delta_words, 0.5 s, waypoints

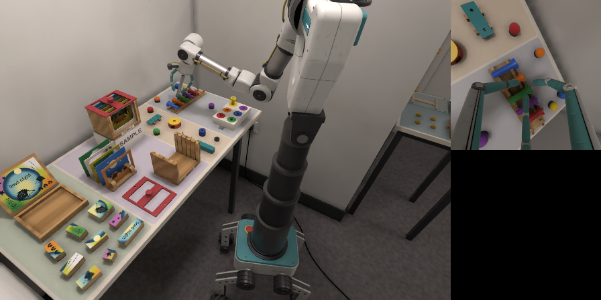R -215 724 1221, -32 93 19, 5 -18 98, 36, tips 0 -25 199, 21 12 199, -21 12 199. Base. Camera 1595, 3 68 74, 100 -4 0

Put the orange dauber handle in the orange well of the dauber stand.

R left 26 down 7 near 6 tipnear 12 cw 2 tipright 18 open 1t500500500i500500500m500500500 B500500500
